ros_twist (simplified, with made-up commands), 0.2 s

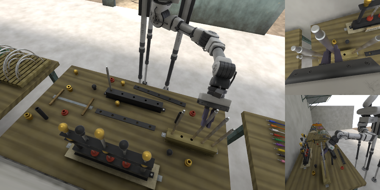R 907 359 1047, 70 0 -72, 0 -100 0, 12. Base. Camera 1247 164 1556, -61 -15 -78, -30 95 5

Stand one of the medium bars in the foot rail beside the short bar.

twist: {linear: {x: 0.001, y: 0.002, z: 0.003}, angular: {x: 0.00, y: 0.00, z: 0.00}}
gripper: {position: 0.000}
cmd_vel: {linear: {x: 0.000, y: 0.000}, angular: {z: 0.00}}
